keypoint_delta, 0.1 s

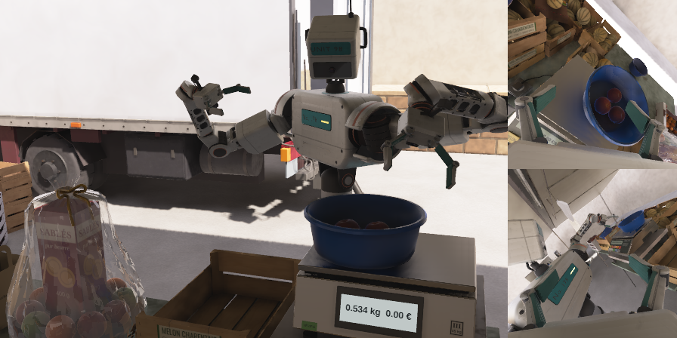R -69 235 2010, 74 7 -67, -63 42 -65, 144. L 375 335 1250, -21 67 -72, -95 -31 -2, 144. Camera 657, -1 24 97, 100 3 0

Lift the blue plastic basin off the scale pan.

R500500500503498503497502497 L507504498504501496504503505
